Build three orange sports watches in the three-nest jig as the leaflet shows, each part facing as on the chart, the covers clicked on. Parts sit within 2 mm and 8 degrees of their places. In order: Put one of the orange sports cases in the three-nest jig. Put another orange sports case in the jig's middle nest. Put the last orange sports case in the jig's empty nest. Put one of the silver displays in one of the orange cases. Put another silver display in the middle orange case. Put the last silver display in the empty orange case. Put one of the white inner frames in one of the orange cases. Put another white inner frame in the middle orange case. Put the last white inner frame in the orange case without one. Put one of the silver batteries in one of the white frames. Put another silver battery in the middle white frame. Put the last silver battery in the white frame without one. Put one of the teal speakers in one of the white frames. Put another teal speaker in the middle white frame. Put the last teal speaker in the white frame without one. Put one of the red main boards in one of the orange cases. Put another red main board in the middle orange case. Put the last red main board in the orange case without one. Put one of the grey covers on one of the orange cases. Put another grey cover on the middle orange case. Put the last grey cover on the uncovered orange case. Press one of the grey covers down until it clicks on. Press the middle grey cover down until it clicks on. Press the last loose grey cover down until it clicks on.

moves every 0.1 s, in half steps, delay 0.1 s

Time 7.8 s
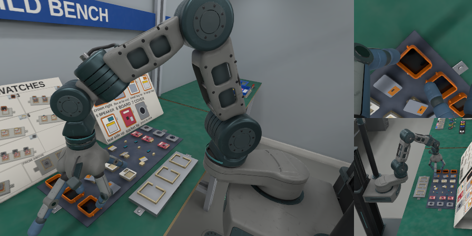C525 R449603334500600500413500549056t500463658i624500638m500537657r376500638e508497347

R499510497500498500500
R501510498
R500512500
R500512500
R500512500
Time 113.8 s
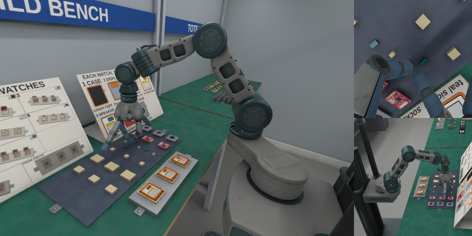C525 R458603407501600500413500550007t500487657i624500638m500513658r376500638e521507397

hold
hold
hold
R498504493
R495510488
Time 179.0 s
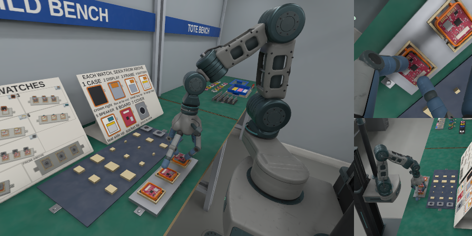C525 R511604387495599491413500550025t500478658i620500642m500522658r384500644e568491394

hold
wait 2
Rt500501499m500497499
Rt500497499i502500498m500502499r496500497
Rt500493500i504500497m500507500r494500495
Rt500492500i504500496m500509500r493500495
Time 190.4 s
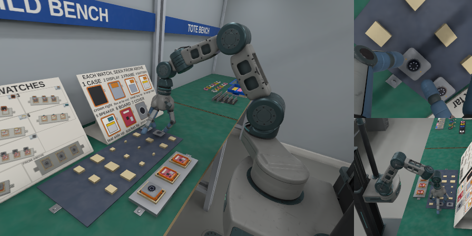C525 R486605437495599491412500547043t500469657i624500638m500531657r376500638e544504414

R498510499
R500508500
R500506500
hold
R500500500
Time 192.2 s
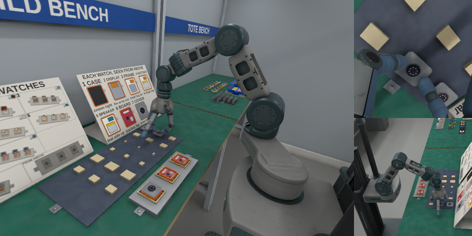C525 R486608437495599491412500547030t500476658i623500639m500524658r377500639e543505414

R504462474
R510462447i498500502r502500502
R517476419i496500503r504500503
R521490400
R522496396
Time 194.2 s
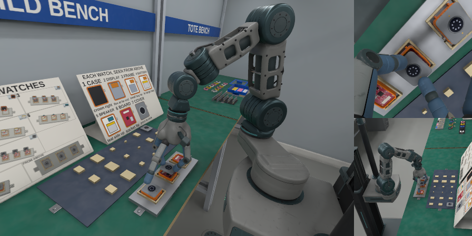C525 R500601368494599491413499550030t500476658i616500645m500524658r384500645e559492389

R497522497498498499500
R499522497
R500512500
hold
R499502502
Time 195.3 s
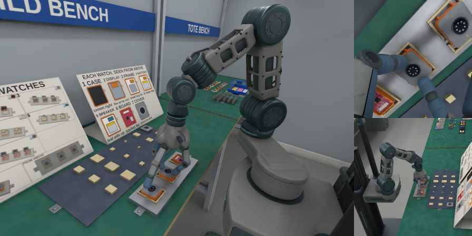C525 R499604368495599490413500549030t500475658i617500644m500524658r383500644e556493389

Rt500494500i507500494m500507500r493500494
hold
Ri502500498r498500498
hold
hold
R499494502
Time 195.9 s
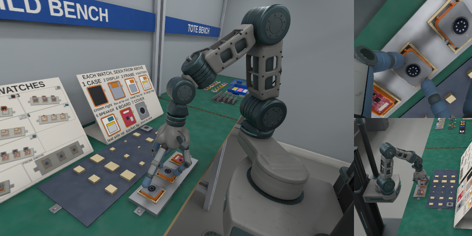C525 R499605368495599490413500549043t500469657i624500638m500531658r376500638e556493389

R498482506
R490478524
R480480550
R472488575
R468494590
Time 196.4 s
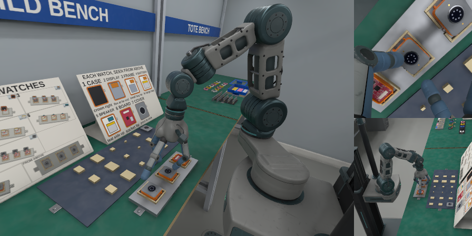C525 R497601373495599490413500549043t500469657i624500638m500531658r376500638e557493391

R464498596
R461500597502500501500
R463500597
R465500598
R463500597
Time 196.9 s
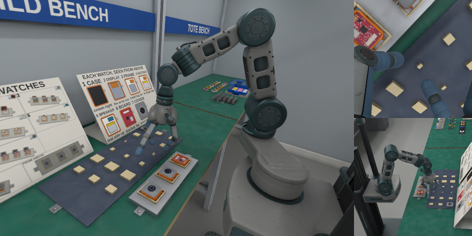C525 R488600398495599490412500548043t500469657i624500638m500531658r376500638e551496398

R463500597
R463500597
R463502597
R463502597
R463504597
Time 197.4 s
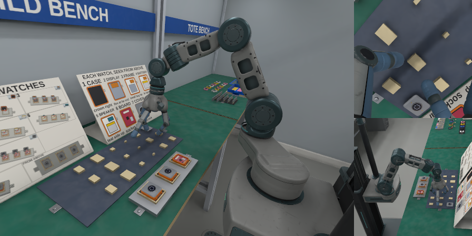C525 R478600424495599490412500548043t500469657i624500638m500531658r376500638e541502408

R466508588
R471514573
R479512552e479530527
R489508530e488522517
R495504515
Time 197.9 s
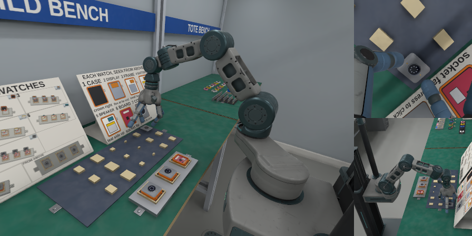C525 R470602445495599490412500548043t500469657i624500638m500531658r376500638e532511419

hold
hold
hold
hold
R499514497
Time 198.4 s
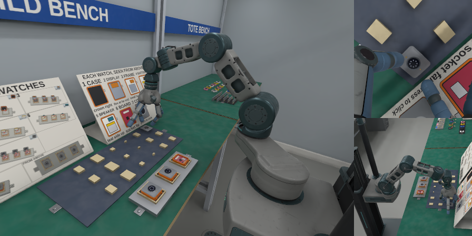C525 R470603447494599491413500549043t500469657i624500638m500531658r376500638e532512420

R497524495
R497524495
R499516497
R501512498
R500508500
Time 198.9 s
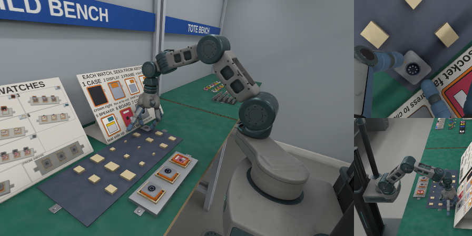C525 R469607446495599491413500549043t500469657i624500638m500531658r376500638e530513420

R500504500
hold
hold
R500502500
hold
hold
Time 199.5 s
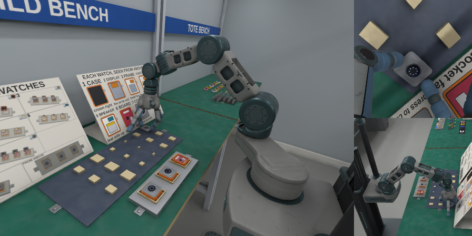C525 R469609446494599491413500549043t500469657i624500638m500531658r376500638e530514420

hold
Rt500505500m500495500
hold
Rt500505500m500495500
Rt500505500m500494500
Rt500505500m500494500
Rt500505500m500494500
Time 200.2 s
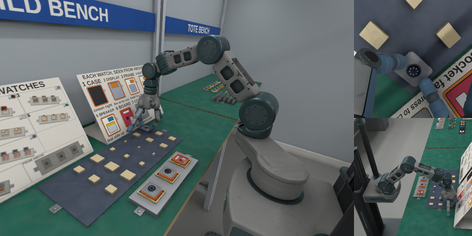C525 R469608446494599491413500549032t500475658i624500638m500526658r376500638e530514420

Rt500501499m500493499
Rt500501499m500495499
Rt500504498i498500502m500494497r502500502
Ri496500504r504500504
R501498498i495500504r505500504
R500490500i497500502r503500502
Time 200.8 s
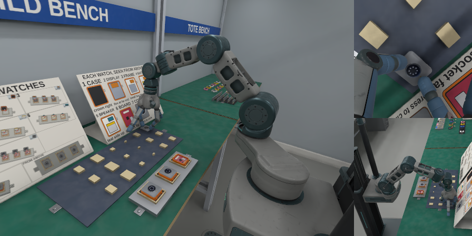C525 R469608446494599491413499549029t500476658i622500640m500524658r378500640e530514420

R504476493i498500502r502500502
R515460479i497500502r503500502
R533460456
R549474431501502498500
R560488416
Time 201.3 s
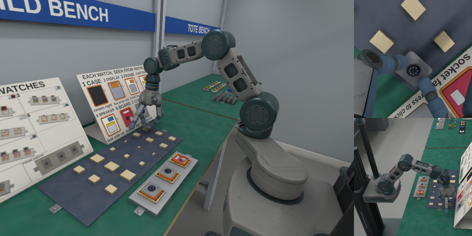C525 R473602442494599491413499549029t500476658i617500644m500524658r383500644e535508417

R564496409
R566500410498500499500
R566502410
R564502411
R564500411
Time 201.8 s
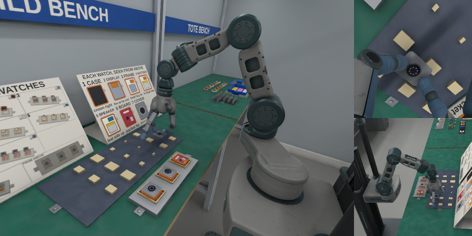C525 R489600418494599492413499550029t500476658i616500644m500524658r384500644e551497404

R564500411
R564500409
R557500417
R548500433
R534500452
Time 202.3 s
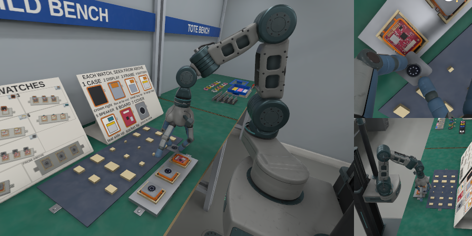C525 R507600393494599492413499550029t500476658i616500644m500524658r384500644e568491394

R520500471
R509500486
R504500495498502499500
hold
hold
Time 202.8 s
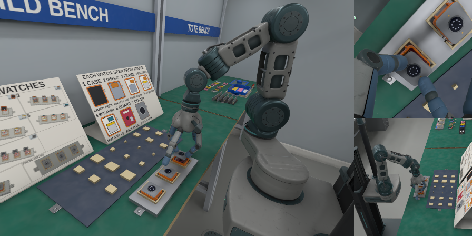C525 R511600388494599491413500550029t500476658i616500644m500524658r384500644e571491394

hold
R498512499
R498522499
R498522499
R500512500
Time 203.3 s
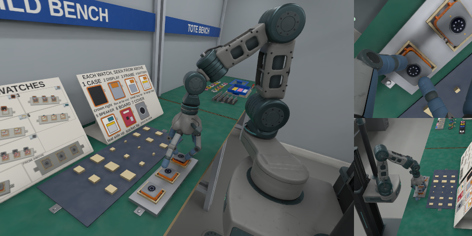C525 R510604388495599491414500550029t500476658i616500644m500524658r384500644e568491394

R500504500
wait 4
Rm500495498
Rt500500499i504500498m500499498r496500498
Rt500496500i506500496m500504499r494500496
Rt500494500i507500494m500506500r493500494
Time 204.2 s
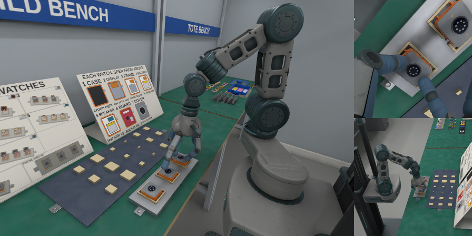C525 R510604388495599491414500550030t500476657i618500643m500524658r381500643e568491394

Rm500505500
Rm500503500
hold
hold
R500496500
R500486500
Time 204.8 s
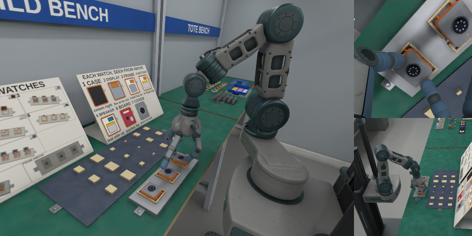C525 R510604388495599491414500550041t500470658i624500638m500530658r376500638e567491394

R500478500
R500474500
R500480500
hold
hold
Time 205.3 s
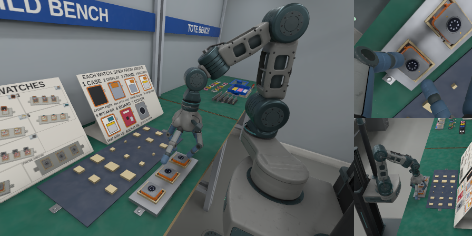C525 R511599388494599491414500550041t500470658i624500638m500530658r376500638e571491394

hold
R499502497503500499500t500512500m500488500
R499506497t500503499i499500501m500495499r501500501
R499508497505500497500t500504500i500500499m500496500r500500499
R499508497506498495500t500501500i500500499m500499500r500500499
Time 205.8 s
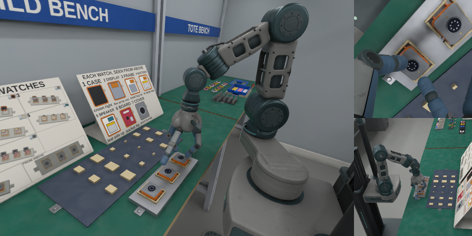C525 R510600387496600493414500550029t500475657i623500639m500524657r376500639e570491394

R499506497508498496500t500505499i498500502m500495498r502500502
R499506497507498498500t500505500i501500500m500496500r499500500
R501508498505498497500t500502499i499500501m500497499r501500501
R501508498506498495500t500502499i496500504m500497499r504500504
R498508499505500497500t500501500i500500499m500499500r500500499
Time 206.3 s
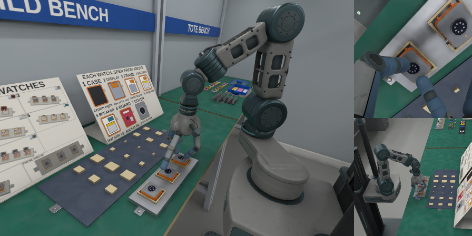C525 R510602387499600498413500549020t500481657i623500639m500520657r377500639e567491393

R499508497504500499500t500502499i498500502m500497499r502500502
R501510498t500502500i498500502r502500502
R500512500t500500501i502500498m500500501r498500498
R502512501t500501500i502500498m500499500r498500498
R501514503i499500500r501500500e492506498
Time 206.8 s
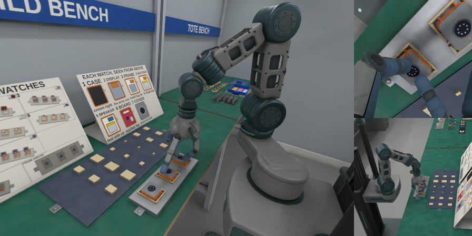C525 R510604387499600500413499549015t500483656i622500640m500517656r378500640e564491392

R499516502i497500503m500498500r503500503e492508498
R501518503i493500505m500498500r507500505e488508498
Ri493500505r507500505e490506499
hold
R502510501i496500503r504500503
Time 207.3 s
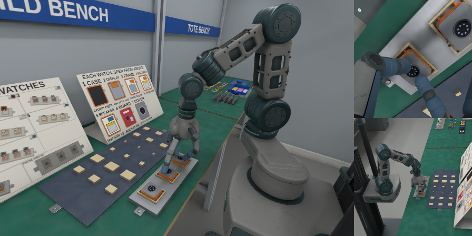C525 R510604387499600500413499549015t500483656i615500645m500517656r385500645e564492392

R502500501
R502486501
R502474501i499500501r501500501
R500478500t500501500i499500501r501500501
Rt500498501i511500492m500503501r489500492
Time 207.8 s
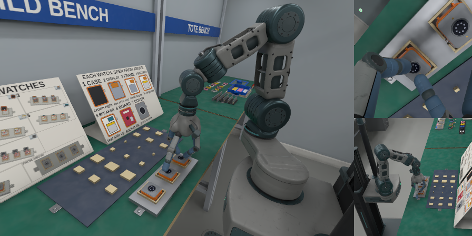C525 R510601387499600500413499549013t500483656i612500647m500515656r388500647e567492392

Ri512500491m500503502r488500491
Rt500498501i510500492
hold
R495500490
R487498475r499500499
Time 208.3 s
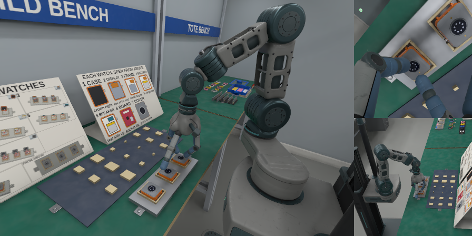C525 R510601387500600500413499549018t500481657i624500639m500519658r377500639e567491392

R478498462
R474500454
R473502452
R472500449
R472502449
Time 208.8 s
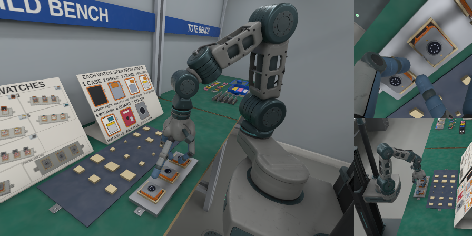C525 R504601376500600501413499549018t500481657i624500638m500519658r376500638e561492390

R473506452
R481512467
R490514484
R497514497
R500514500
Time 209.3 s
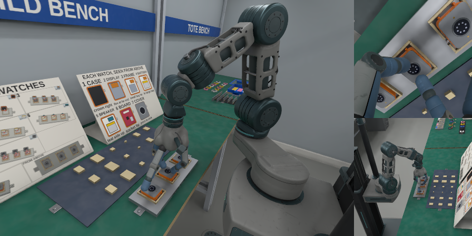C525 R499603367500600501413499549018t500481657i624500638m500519658r376500638e553493386

R500512500
R502514501
R500516500
R500520500
hold
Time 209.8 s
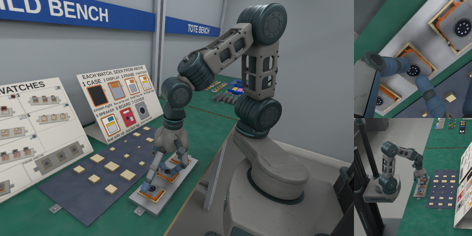C525 R499604367499600500413499549018t500481657i624500638m500518657r376500638e552493386

hold
R502512501m500498499
R502504501t500502499i498500502m500496498r502500502
R502490501i496500504r504500504
R502476501i495500504r505500504
R500476500i496500504r504500504
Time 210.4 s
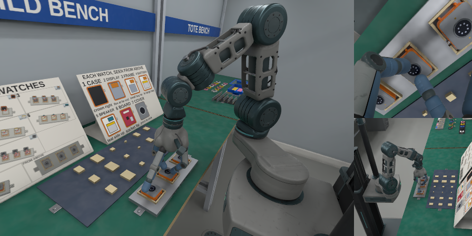C525 R499603367500600500413499549014t500483656i621500641m500516656r379500641e552493386

R499488502t500498501i501500499m500503502r499500499
Rt500499500i504500497m500501500r496500497
R500500500t500501500i501500499m500499500r499500499
Rt500500501i503500497m500502501r497500497
R497500495
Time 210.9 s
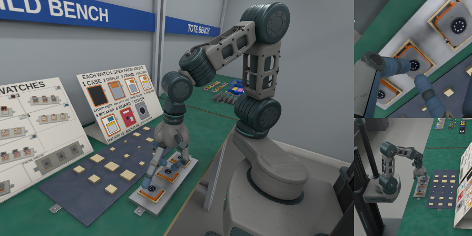C525 R499600367499600500413499549014t500483656i621500641m500516656r379500641e554493387

R491500482
R482500469
R476500457
R473500452
R472502449
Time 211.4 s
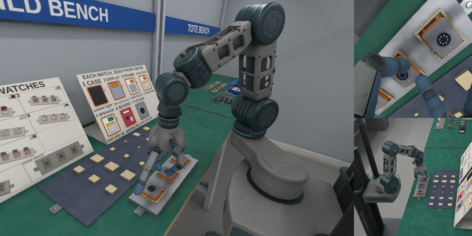C525 R494600359500600500413499549017t500482658i624500638m500518657r376500638e548493383

R472502449
R472504449
R478510457
R487514475
R494514492
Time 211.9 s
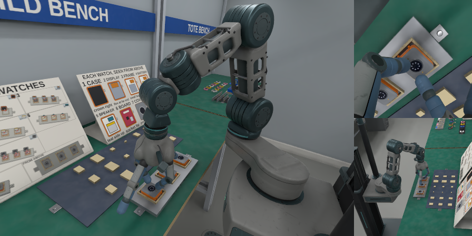C525 R488602348500600501413500549017t500482658i624500638m500518657r376500638e540495378

R500514500
R499514502
R500512500
R499516502
R499518502
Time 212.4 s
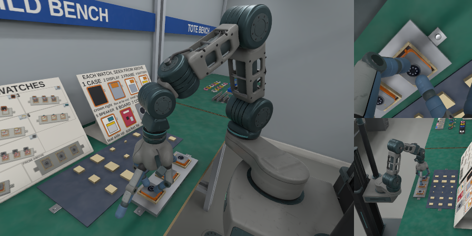C525 R488604347499600500413499549017t500482657i624500638m500518657r376500638e538496376

R500520500
R500520500501500498500t500499501
R499516502
R499508502t500502499i498500502m500497499r502500502
R502498501i495500504r505500504
R502484501i494500505m500497499r506500505
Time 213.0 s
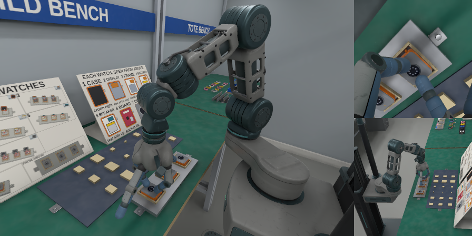C525 R488604347500600500413500549017t500482657i623500639m500518657r377500639e538496376

R502474501i493500505r507500505
R500480500t500498501i505500496m500502501r495500496
Ri506500495r494500495
Rr494500495
Ri502500498
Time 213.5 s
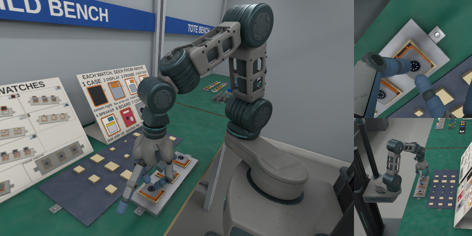C525 R488601347500600500413500549016t500482657i622500640m500517657r378500640e540495377

Rt500496501m500504501
R500484500t500485501m500516501
R501464503t500474500m500527500
R507440513t500474500m500527500
R515424526
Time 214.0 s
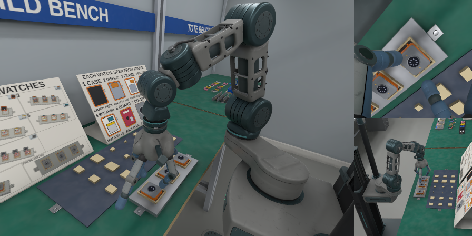C525 R488595348500600500413500549056t500462658i624500638m500537658r376500638e542494378

R524424537
R531436543
R526456537m500501500
R517472526
R508486515
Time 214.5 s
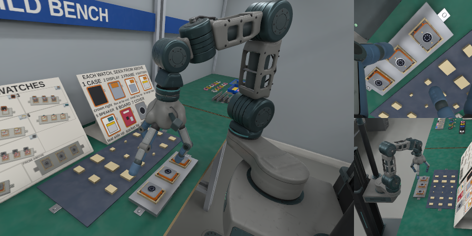C525 R495579357500600500413500549080t500450658i624500638m500550658r376500638e557491387

hold
hold
hold
hold
hold
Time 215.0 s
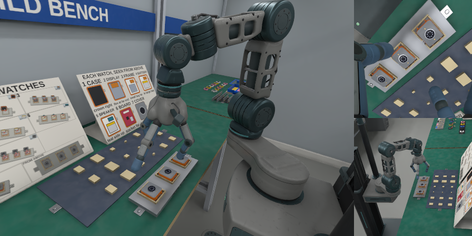C525 R495578358500600500413500549080t500450658i624500638m500550658r376500638e557491387

hold
hold
hold
hold
hold
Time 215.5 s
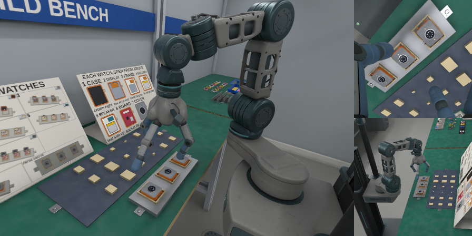C525 R495578358500600500413500549080t500450658i624500638m500550658r376500638e557491387

done
